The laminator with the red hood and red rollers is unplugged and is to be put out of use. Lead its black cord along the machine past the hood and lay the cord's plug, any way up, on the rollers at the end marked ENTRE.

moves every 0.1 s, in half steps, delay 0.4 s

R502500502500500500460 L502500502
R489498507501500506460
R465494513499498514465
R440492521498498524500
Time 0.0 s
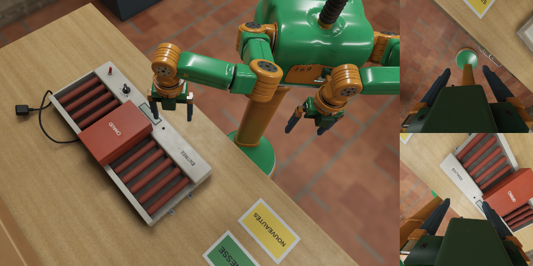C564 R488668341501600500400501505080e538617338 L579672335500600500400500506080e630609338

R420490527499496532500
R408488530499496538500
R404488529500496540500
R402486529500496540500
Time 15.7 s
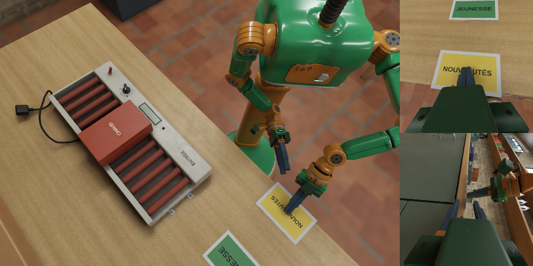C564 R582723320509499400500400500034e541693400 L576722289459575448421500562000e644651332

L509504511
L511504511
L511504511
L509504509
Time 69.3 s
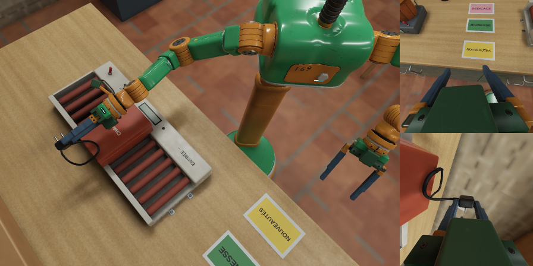C564 R415676323422522441509411455039e493665399 L601685298460575448421500562080e670624348

R543514468526480518500
R543514470526480518500
R543512470526480518500
R543512470526480518500
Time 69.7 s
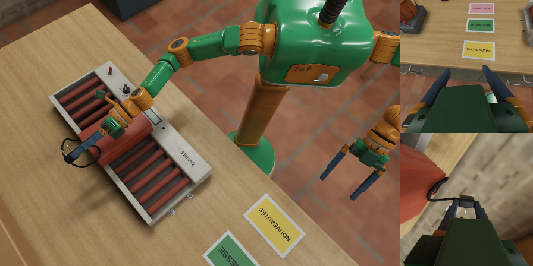C564 R421679316426522437526422443039e493665398 L601685298460575448421500562080e670624348

R542514470526482520500
R543514470526482520500
R548514476526480518500
R551514483526478518500
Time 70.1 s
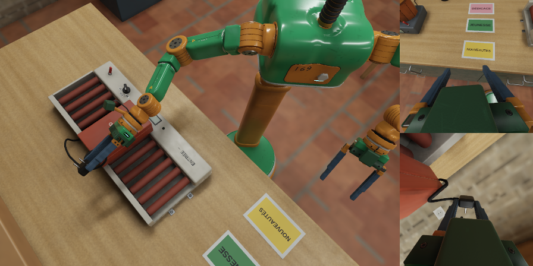C564 R430682309432525431544439434039e492663398 L601685298460575448421500562080e670624348

R556516493524476518500
R562518500522474516500
R569520508522474516500
R574522515520472516500
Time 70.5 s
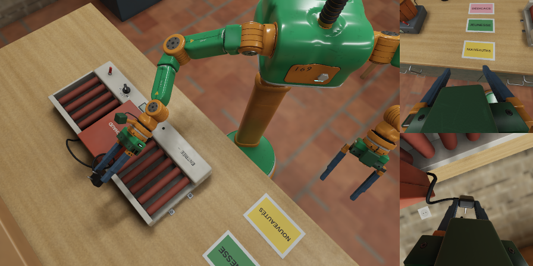C564 R439685303437529428560460431039e490659396 L601685298460575448421500562080e670624348

R576522521519472514500
R577522525519472514500
R575528525519474514500e513508533
R571534526515476513500e517516531
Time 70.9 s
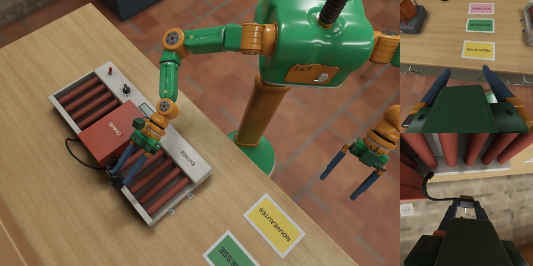C564 R452689304446534423576480438039e489656399 L601685298460575448421500562080e670624348

R554536525509484505500e518520524
R534536523504494502500
R517522513
R507508505
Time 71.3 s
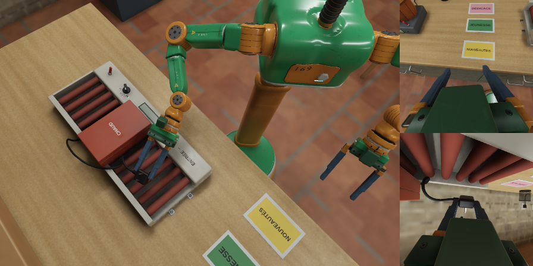C564 R468695309457539419588497452039e491656406 L601685298460575448421500562080e670624348

hold
R502498502500500498500
R502498502
hold
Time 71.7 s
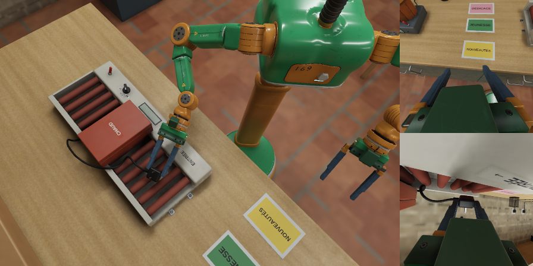C564 R474701312460540418590500456039e495661410 L601685298460575448421500562080e670624348

hold
hold
R504500504
R504504504
R504508504
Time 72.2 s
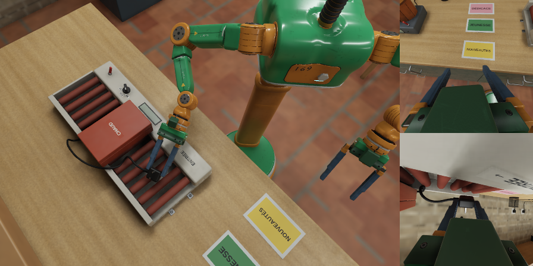C564 R474701312460541418590500456039e495661410 L601685298460575448421500562080e670624348

R505510506
R507510505
R505510506
R504510504
R502510504
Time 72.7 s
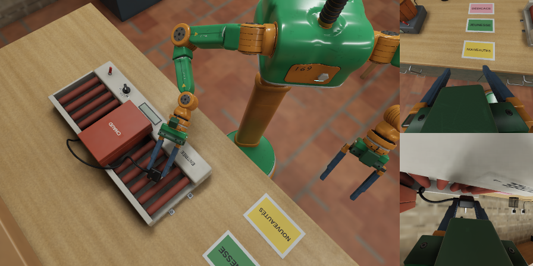C564 R474703312460541418590500456039e495662410 L601685298460575448421500562080e670624348

R502510502
R502510502
R502498502500500500500
R502498502
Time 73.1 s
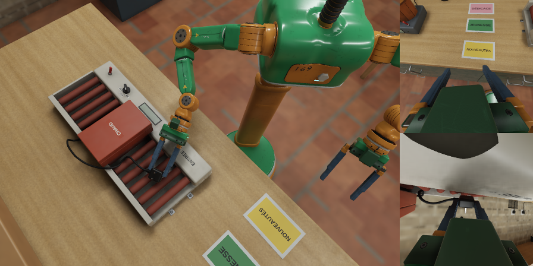C564 R474705313460541418590500456039e496664410 L601685298460575448421500562080e670624348

hold
hold
hold
hold
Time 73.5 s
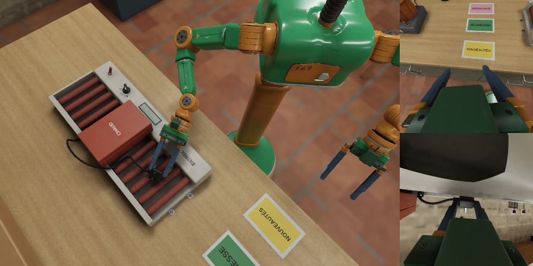C564 R475705313460540417590500456039e497665410 L601685298459575448421500562080e670624348

R502500504500500500523
hold
hold
hold
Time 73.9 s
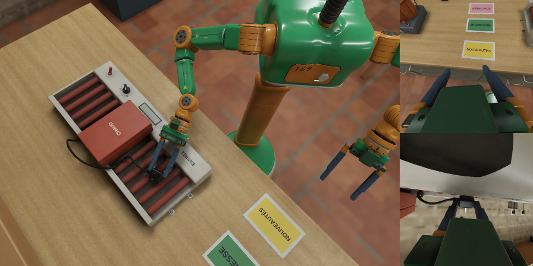C564 R475705313460540418590500457039e497664410 L601685298460575448421500562080e670624348

R502496502
R507486515
R515474531
R514454541502498498500e504460540
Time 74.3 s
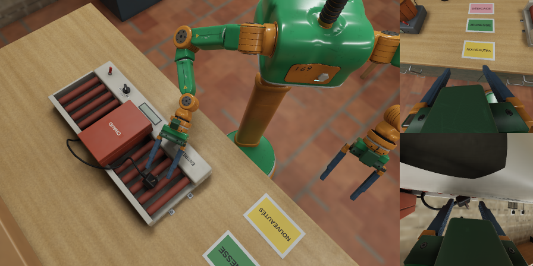C564 R475705313460540418590500457062e497664410 L601685298459575448421500562080e670624348

R506436540506494497500e508456545
R499428534508492497500e522476546
R497424530506490497500e534500543
R496428526504490498500e531508531
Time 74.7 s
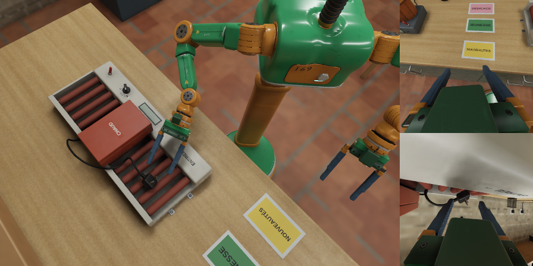C564 R476700318461541418590500457062e497659416 L601685298459575448421500562080e670624348

R498436522502490498500e522506520
R501458516e513502511
R501482508500496500500e507504505
Re502504500
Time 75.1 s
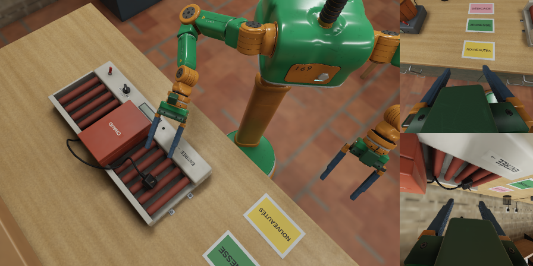C564 R476687324467546418593500462062e501656423 L601685298459575448421500562080e670624348

hold
R502498502
hold
hold
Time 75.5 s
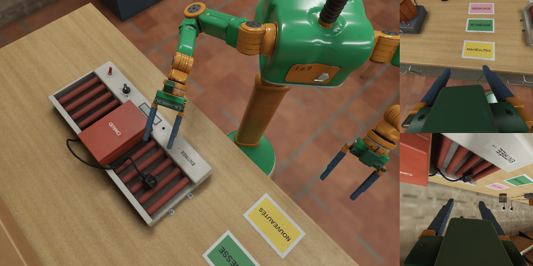C564 R475680327471548417594499466062e504656426 L601685298459575448421500562080e670624348

hold
hold
hold
hold
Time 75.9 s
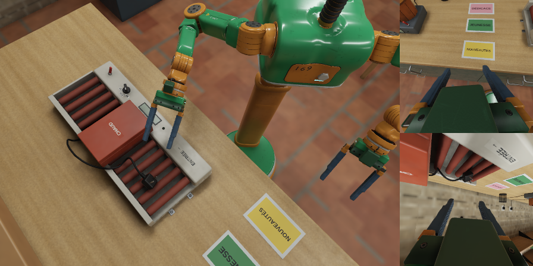C564 R475680326471548417594499466062e504656426 L601685298459575448421500562080e670624348

hold
hold
hold
hold
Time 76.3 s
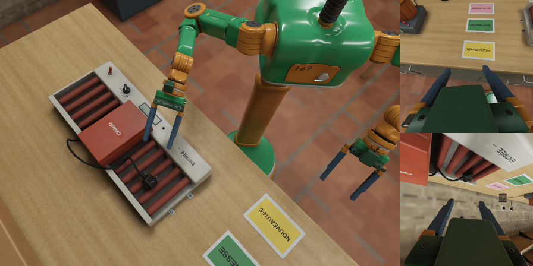C564 R475680326471548417594499466062e504656426 L601685298459575448421500562080e670624348

done
